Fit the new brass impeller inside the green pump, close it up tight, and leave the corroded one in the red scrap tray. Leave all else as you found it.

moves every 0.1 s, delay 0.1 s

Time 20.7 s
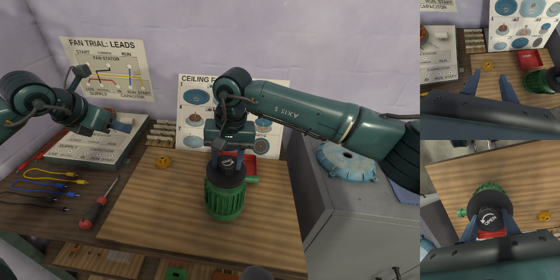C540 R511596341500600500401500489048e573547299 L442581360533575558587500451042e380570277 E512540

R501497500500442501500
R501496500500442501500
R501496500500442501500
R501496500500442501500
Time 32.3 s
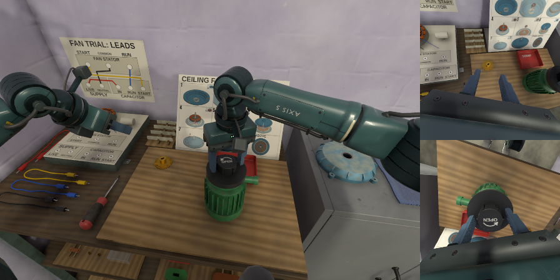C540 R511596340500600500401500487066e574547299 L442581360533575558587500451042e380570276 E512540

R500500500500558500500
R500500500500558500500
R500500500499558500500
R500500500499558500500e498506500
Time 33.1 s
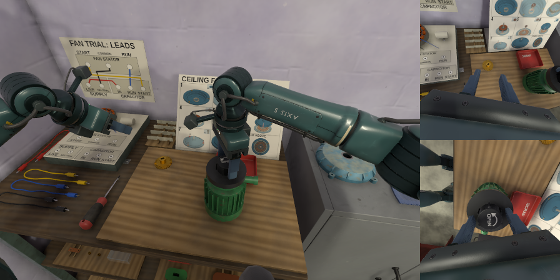C540 R511596340500600500485500599066e573550299 L442581360533575558587500451042e380570276 E512540

hold
R500500500500500500460
R500500500500500500460
R500500500500500500460
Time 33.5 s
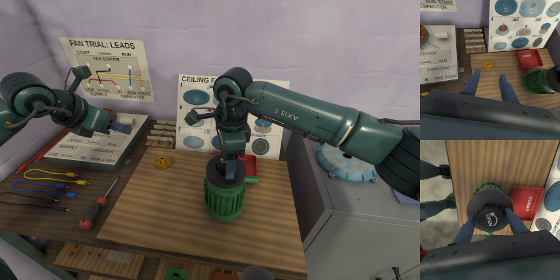C540 R511596340500600500489500599057e573550299 L442581360533575558587500451042e380570276 E512540

R500500500500499500460
R500500500500499500490
R500500500500500500490
R500500500500497500490
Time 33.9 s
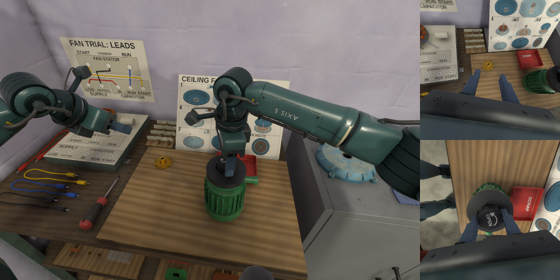C540 R511596340500600500488500599048e573550299 L442581360533575558587500451042e380570276 E512540

R500499500500481500500
R500499500500463500500
R500499500500451500500
R500498500500445500500
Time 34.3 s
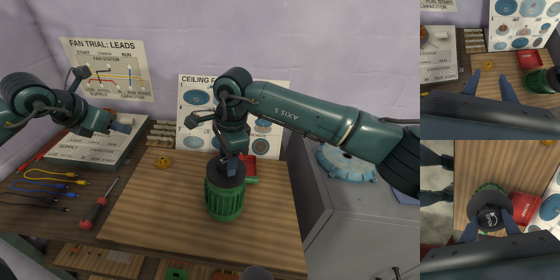C540 R511596340500600500455500589048e573549299 L442581360533575558587500451042e380570276 E512540

R500498500500442501500
R500497500500442501500
R500497499500442501500
R500496499500442501500
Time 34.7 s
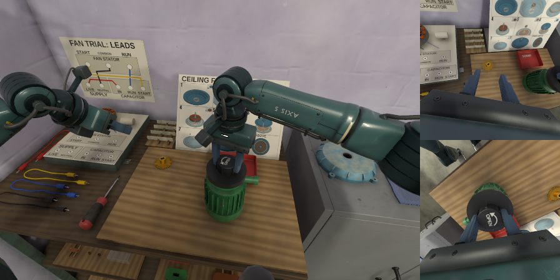C540 R511596340500600500404500529048e573547299 L442581360533575558587500451042e380570276 E512540

R500496499500442501500
R500496499500441501500
R500496499500442501500
R500496500500442501500
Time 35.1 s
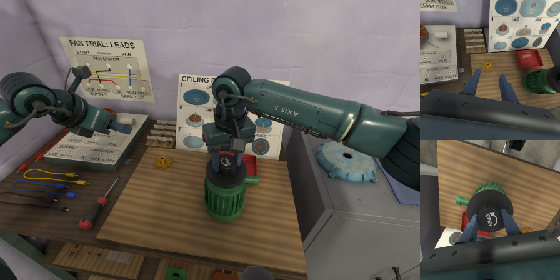C540 R511596340501600500414501448048e573546299 L442581360533575558587500451042e380570276 E512540

R501496500500442501500
R501496500500442501500
R501496500499442501500
R501496500499442501500
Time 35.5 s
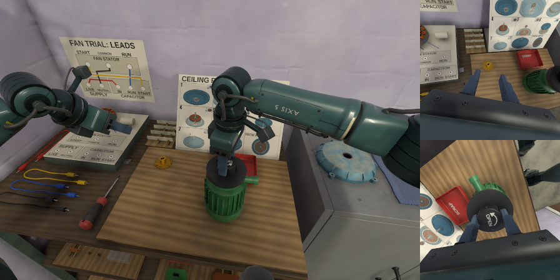C540 R511596340501600501480501402048e573545299 L442581360533575558587500451042e380570276 E512540

R501496500499442501500
R501496500499442501500
R501496500499442501500
R501496500500442500500
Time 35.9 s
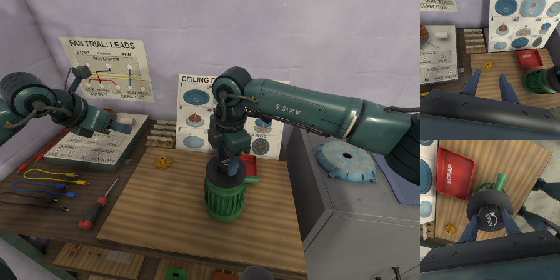C540 R511596340500600500559500419048e574544299 L442581360533575558587500451042e380570276 E512540

R501496500500442500500
R501496501500442500500
R501496501500442500500
R500496501500442501500
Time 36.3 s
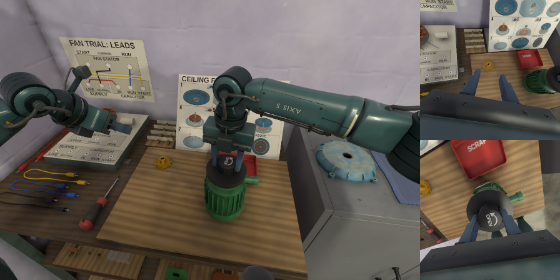C540 R511596340500600500599500489048e574543299 L442581360533575558587500451042e380570276 E512540

R500496501500446501500
R500496501500453501500
R500496501500471501500
R500496501500488501500
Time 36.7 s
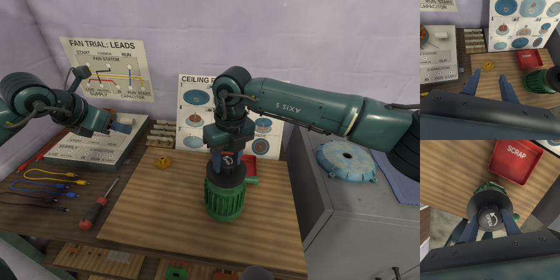C540 R511595340501600500582500557048e574543299 L442581360533575558587500451042e380570276 E512540

hold
hold
R500496501500501501518
hold
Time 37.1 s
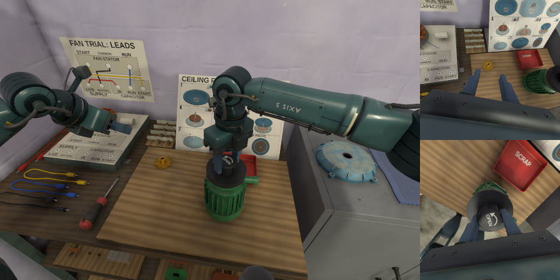C540 R511595340501600500580500561048e574543299 L442581360533575558587500451042e380570276 E512540

R500496500
hold
R500501499500503500500
R500501500500518500500
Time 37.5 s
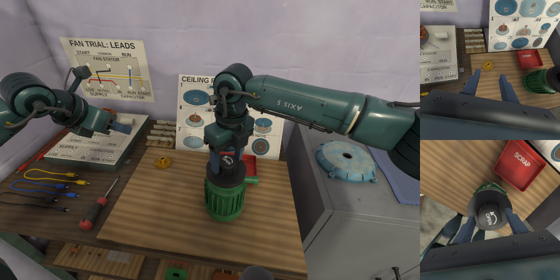C540 R511594340500600500580500560066e574542299 L442581360533575558587500451042e380570276 E512540

R500501500500536500500
R500501500499549500500
R500501500499555500500e499506500
R500500500500558500500
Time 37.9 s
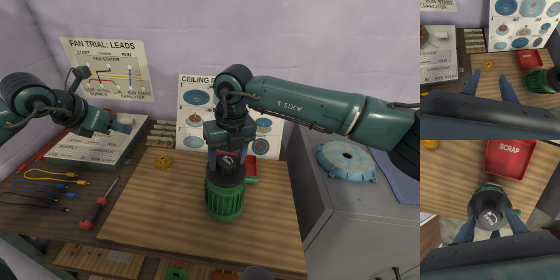C540 R511595341500600500599500511066e574543299 L442581360533575558587500451042e380570276 E512540

R500500500500558499500
R500501500500558499500
R499501500500558500500
R500500499500558500500
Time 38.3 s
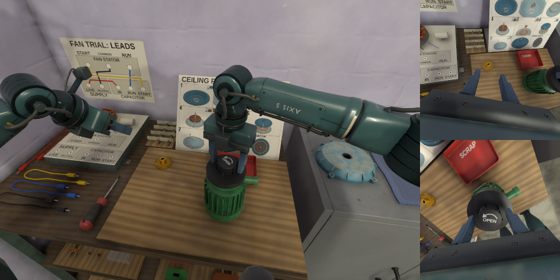C540 R511595341500600500575500434066e573545299 L442582360533575558587500451042e380571276 E512540

R500500500500558500500
R500500500500558500500
R500501500500558500500
R500501500499558500500
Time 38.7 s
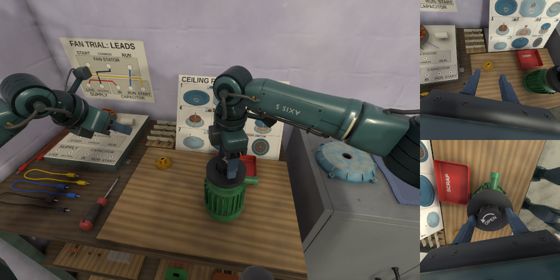C540 R511595340500600500502500400066e574546299 L442582360533575558587500451042e380571276 E512540

R500501500499558500500
R500500500500558499500
R500500500500558499500
R500500500500558500500
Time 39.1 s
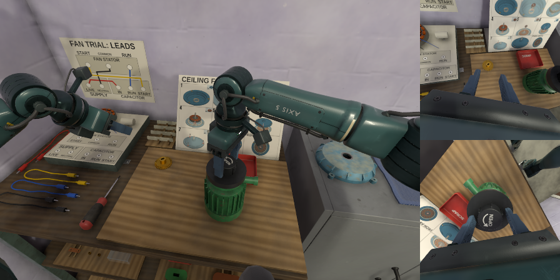C540 R511595340500600500427500431066e573546299 L442582360533575558587500451042e380571276 E512540

R500501500500558500500
R500501500500558500500
R500500500500558500500
R500500500499558500500
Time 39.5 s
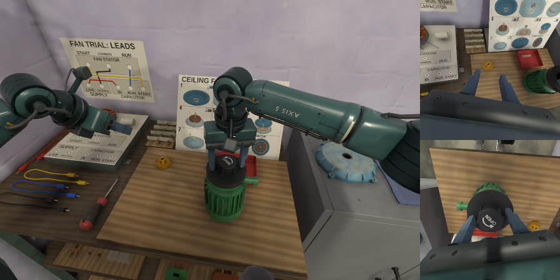C540 R511596340500600500400500507066e574548299 L442582360533575558587500451042e380571276 E512540

R500500500499558499500
R500500500499558499500
R500500500500557499500
R500500500500554500500
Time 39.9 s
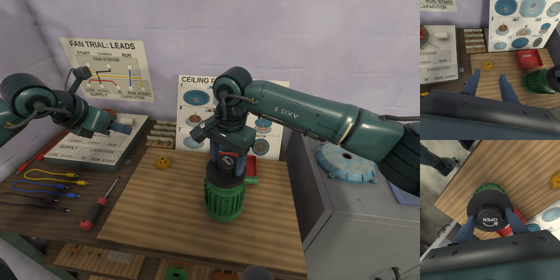C540 R511596340500600500438500578066e573549299 L442582360533575558587500451042e380571276 E512540

R500500500500547500500
R500500500500529500500
hold
hold
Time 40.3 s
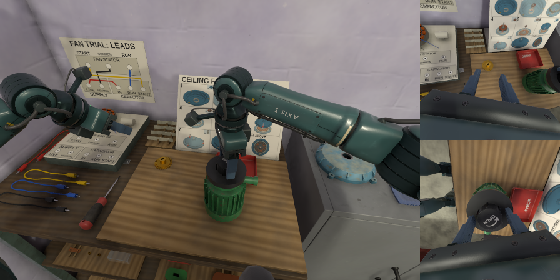C540 R511596341500600500488500599066e573550299 L442582360533575558587500451042e380571276 E512540

R500500500500500500460
R500500500500500500460
R500500500500500500460
R500500500500499500460
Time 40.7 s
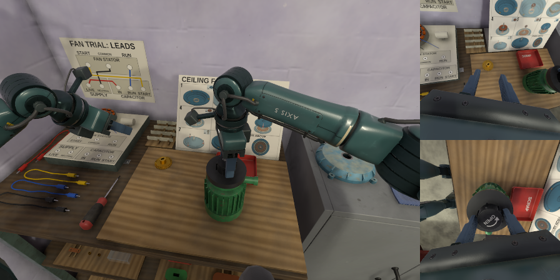C540 R511596341500600500488500599049e573550299 L442582360533575558587500451042e380571276 E512540

R500500500500499500490
R500500500500500500490
R500500500500497500490
R500500500500482500500
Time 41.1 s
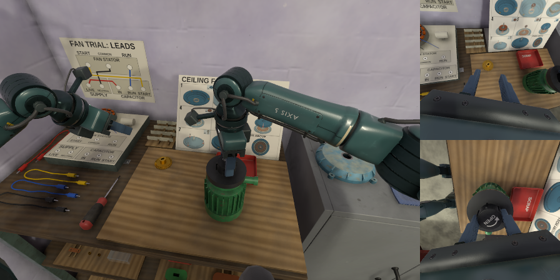C540 R511596340500600500487500599048e573550299 L442582360533575558587500451042e380571276 E512540

R500499500500464500500
R500499500500451500500
R500498500500445500500
R500498500500443501500
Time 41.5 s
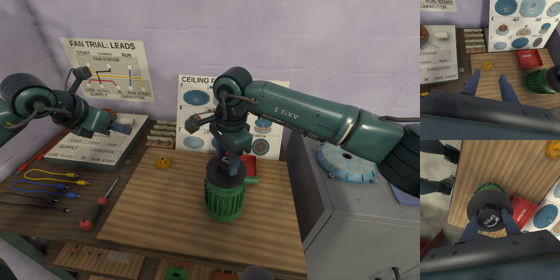C540 R511596340500600500439500579048e573548299 L442582360533575558587500451042e380571276 E512540

R500498500500442501500
R500497500500442501500
R500497500501442501500
R500496500500441501500
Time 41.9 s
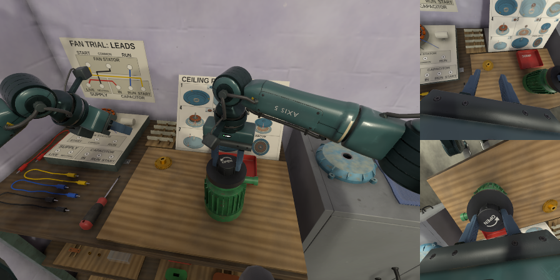C540 R511596340501600500400501509048e573546299 L442582360533575558587500451042e380571276 E512540

R500496500500441501500
R500496500500442501500e502501499
R500496500500442502500
R500496500500442502500
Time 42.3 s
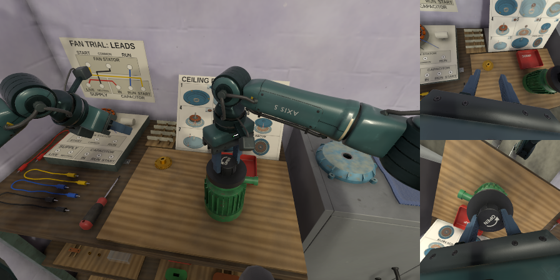C540 R511595340501600500427501432048e573546299 L442581360533575558587500451042e380571276 E512540

R500496500500442501500
R501496500499442501500
R501496500499442501500
R501496500499442501500
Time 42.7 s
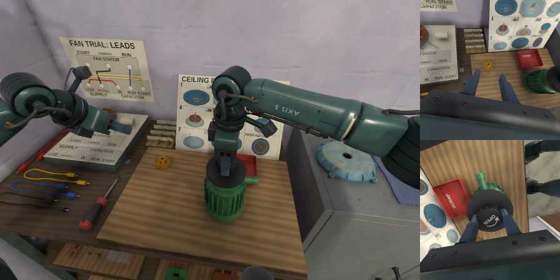C540 R511595340500600501500501400048e573545299 L442581360533575558587500451042e380570276 E512540

R501496500500441501500
R501496500500442500500
R501496500500442500500
R500496500500442500500
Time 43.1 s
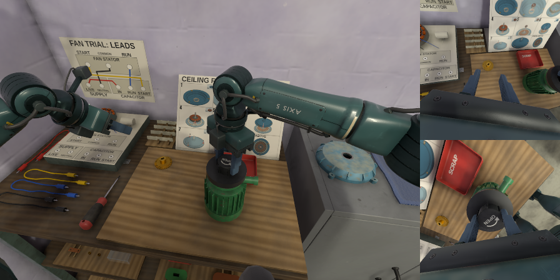C540 R511595340500600500574500433048e574544299 L442581360533575558587500451042e380570276 E512540

R500496500500442500500
R500501500500442500500
R500501500500443500500
R501500500500447500500
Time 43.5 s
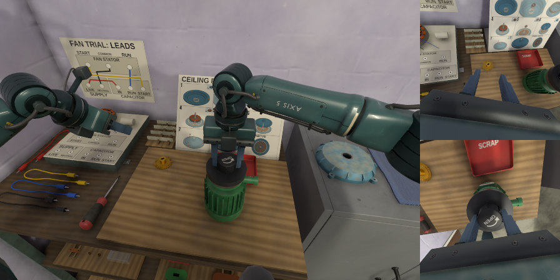C540 R511594340500600500600500509048e574543299 L442581360533575558587500451042e380571276 E512540

R500500500500454500500
R500500500500471500500
hold
hold
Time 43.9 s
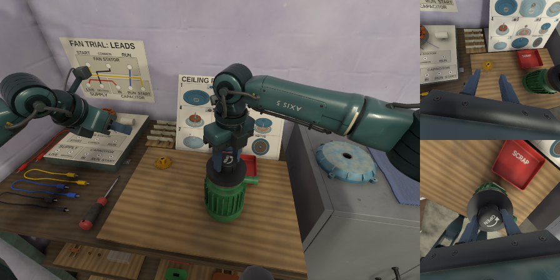C540 R511594340500600500581500559048e574543299 L442581360533575558587500451042e380571276 E512540

hold
R500498500
R500496500
R500492500
R500487500 L501500500
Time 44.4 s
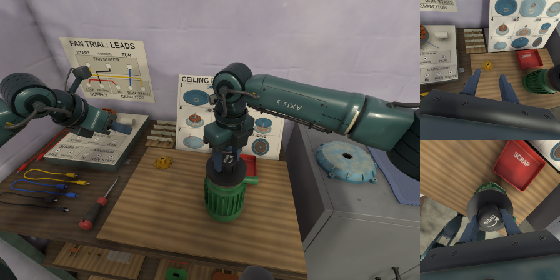C540 R511593340500600500581500559048e574542299 L442581360533575558587500451042e380571276 E512540

R503482499501501501500 L506500498500501500500
R507480499502503502500 L513500496
R515483498505507504500 L525500492500502501500
R521487496508510506500 L536501489500503501500
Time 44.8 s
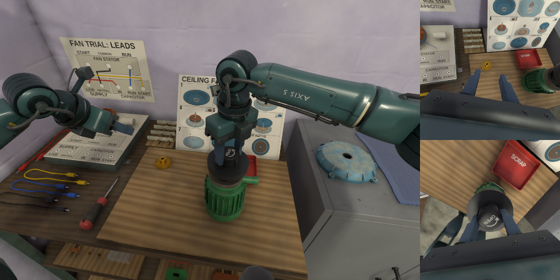C540 R513586340498600502582500557048e579539298 L446581359533575557587500450042e382572279 E512540

R529492495510513509500 L546501485500504500500
R534495494512516510500 L552502483500505500500
R537498493513517511500 L555502482500505500500
R537498493513517511500 L555501482500505500500
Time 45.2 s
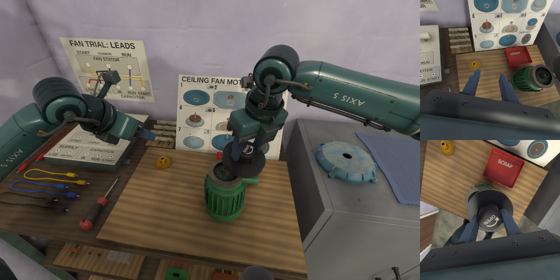C540 R525583338488597520592503539048e599541288 L465582353536575555584500445042e392579288 E512540

R537498494513517511500 L555501482500505500500
R536498494513517510500 L554502482500505500500
R533498494512515509500 L554502482500504500500
R529497495510512508500 L553502483500504500500
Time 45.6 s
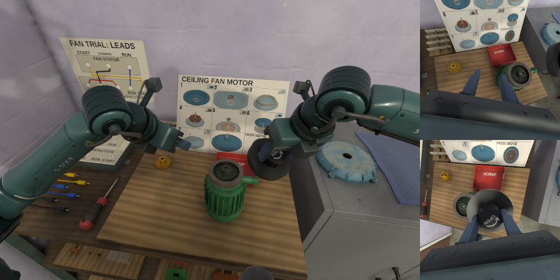C540 R540582335481589542598513518048e617545273 L487583345540575553580501440042e409584299 E512540

R521498496507509506500 L550505487499504500500
R514499497504506504500 L543508492499504500500
R506500499502503502500 L533512497
R502499500501501500500 L523513501
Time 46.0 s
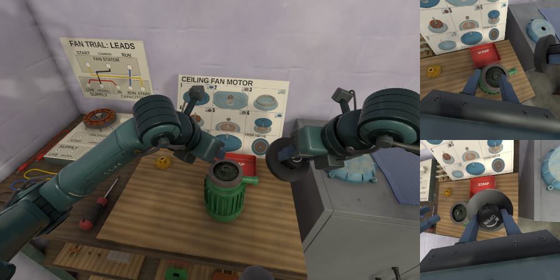C540 R548582334479583552598520508048e622546265 L507585341542576550577500436042e424587305 E512540

L513512504500501499500
L506509505
hold
hold
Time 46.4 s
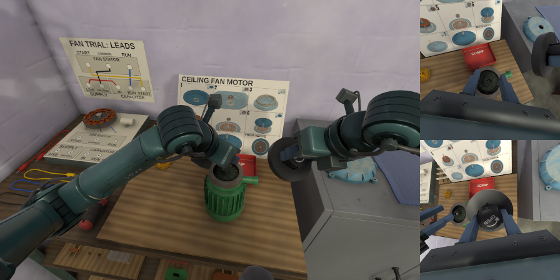C540 R548582334480583553598519507048e622546265 L512590342543575550576500435042e426588304 E512540

R500500500
L500500500
L500501500
L500505500
L500510499
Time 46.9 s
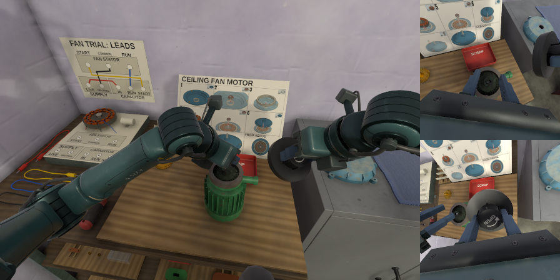C540 R548582334480583552598519507048e622546265 L512590342543575550576500435042e426589304 E512540

L500515498
L500519498
L500519499
L500516500
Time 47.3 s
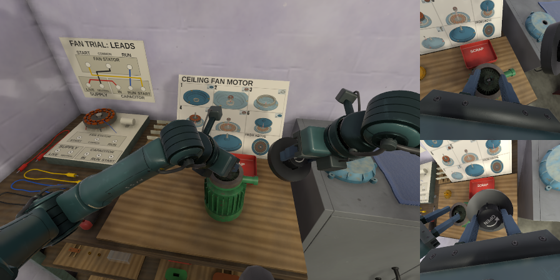C540 R548582334480583552598519507048e622546265 L512597341543575550576500435042e424591301 E512540

L500512500
L500508500
L500504500
hold
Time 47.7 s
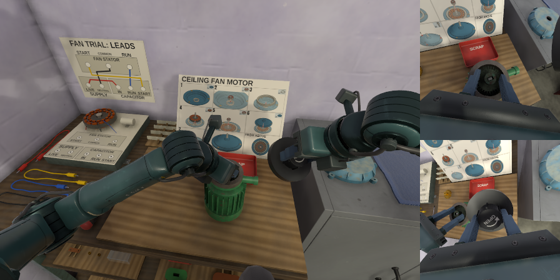C540 R548582334480583552598519507048e622546265 L512601341543575550576499435042e423593299 E512540

hold
L500500500500500501460
L500500500500500501460
L501500500500500500463
hold
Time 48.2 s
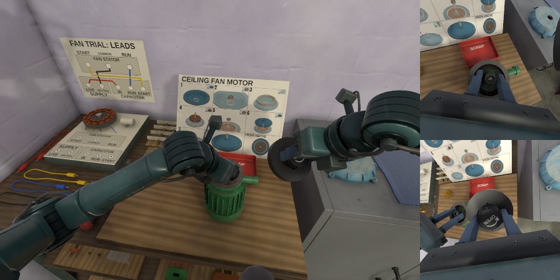C540 R548582334480583552598519507048e622546265 L512601341543576550576500435024e423592300 E512540

hold
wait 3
L500494501
L501488501
L501482501
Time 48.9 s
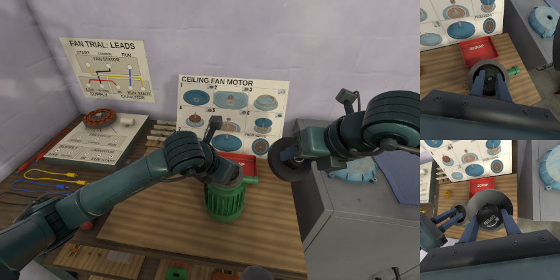C540 R548582334480583552598519507048e622546265 L512601341542576549576500435023e423592300 E512540

L501475501
L501466501
L500455501504501498500e508490513
L498458508503506498500e503488512
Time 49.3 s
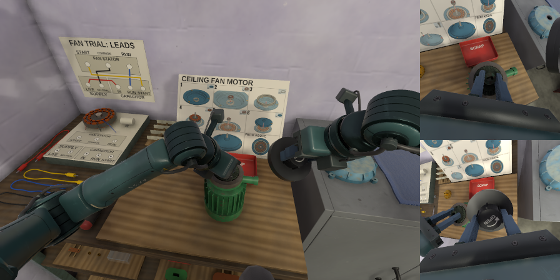C540 R548581334480583552598519507048e622546265 L513593342542576549576500435023e426589304 E512540

L497479516500513500500e494489508
L497493530499519500500e487486507
L498500537500524500500e487485507
L499504540500526500500
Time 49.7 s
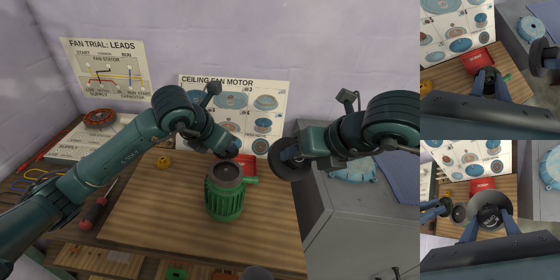C540 R548582334480583552598519507048e622546265 L512585350552576539561500420023e423583308 E512540

L501507540500526499500
L503511541500526499500
L505516540501526500500
L508527532501523500500
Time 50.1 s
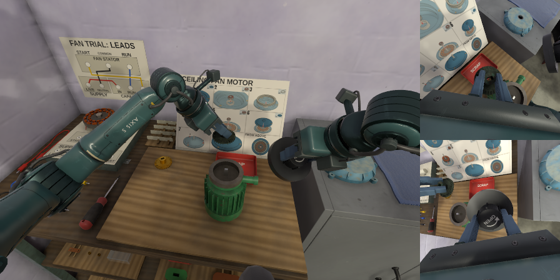C540 R548581334480583552598519507048e622546265 L513588367564575517527499404023e428577313 E512540

L511537523501519500500
L512547515501514500500
L512551509500511501500
L510553504500508501500
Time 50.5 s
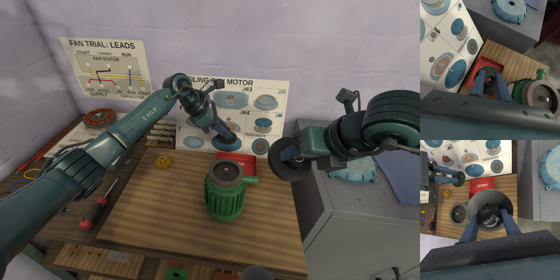C540 R548581334480583552598519507048e622546265 L517604377566575501502500400023e440576315 E512540

L508548501500505501500
L505538500
L504526500501501500500
L502514499501501500500
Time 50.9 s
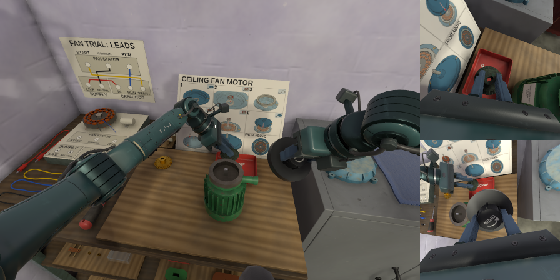C540 R548581334480583552598519507048e622546265 L520622378566575497496500400023e447578314 E512540

hold
hold
L500499500
hold
hold
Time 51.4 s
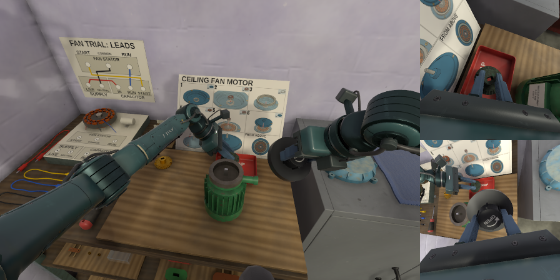C540 R548581334480583552598519507048e622546265 L521625378566575497495500400023e447578314 E512540

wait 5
L501504500
L501510500
L502517500
L502521501
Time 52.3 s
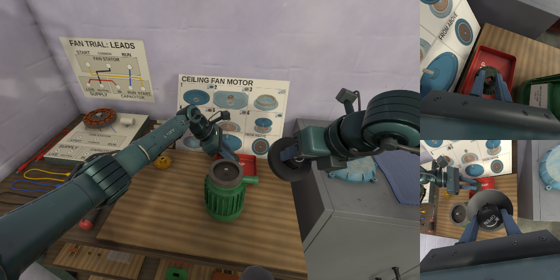C540 R548581334480583552598519507048e622546265 L521627378566575497495500400023e449579314 E512540

L501518501
L501513500
L500508500
L500505500
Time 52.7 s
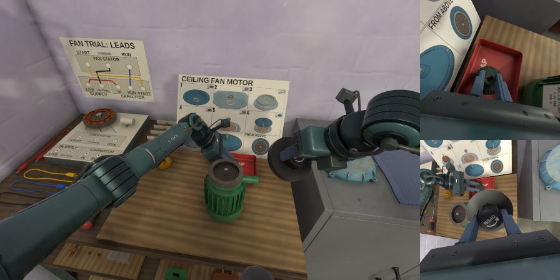C540 R548581334480583552598519507048e622546265 L522634378566575497495500400023e453579313 E512540

hold
L500500500500500500519
hold
L500499500
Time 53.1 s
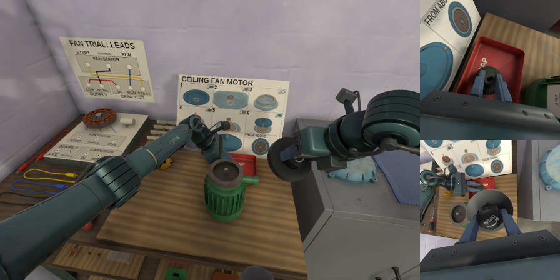C540 R548581334480583552598519507048e622546265 L522635378566575497495500400031e453579314 E512540

hold
hold
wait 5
L499501500
hold
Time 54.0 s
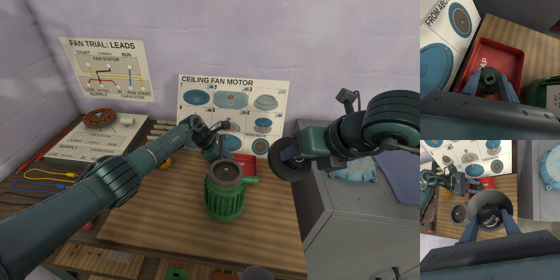C540 R548581334480583552598519507048e622546265 L522635378566575497495500400042e453579314 E512540

hold
hold
L500495500
L500489500
L498481501500499500500
